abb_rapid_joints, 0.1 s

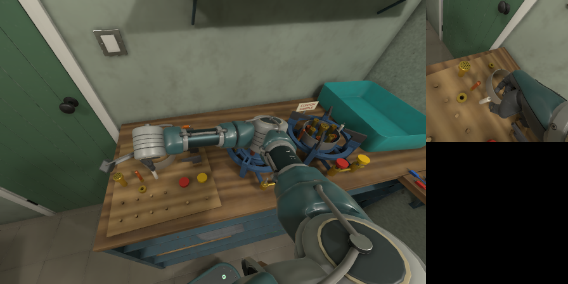R joints 67 32 -75 116 39 -86 68, 514 9 104, 0 0 -100, 99 17 0, 15, tips 15 25 124, 15 68 125, 6 43 74, -10 41 66, -22 40 59. Torso joints 723. Base. Head -28 48. Camera 123 -40 583, 59 -31 -75, -47 -88 0
MoveAbsJ [66.7,32.1,-75.2,115.9,38.5,-86.4,68.3], vmax, fine, tool0;
g_MoveTo 15.2;
Set_thumb [15.1,25.5,124.4];
Set_index [15.2,68.0,125.2];
Set_middle [6.5,43.3,74.3];
Set_ring [-9.7,40.7,66.2];
Set_little [-21.5,39.6,59.5];
Set_torso [723.2];
Set_base [0.0,0.0,0.0];
Set_head [-28.0,48.0];

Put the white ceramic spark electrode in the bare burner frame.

MoveAbsJ [66.0,32.1,-75.5,115.6,37.8,-85.8,68.3], vmax, fine, tool0;
g_MoveTo 13.9;
Set_thumb [15.1,28.0,124.4];
Set_index [15.1,66.1,125.1];
Set_middle [6.2,43.3,73.7];
Set_little [-21.8,39.7,59.0];
Set_base [0.2,-0.2,0.0];
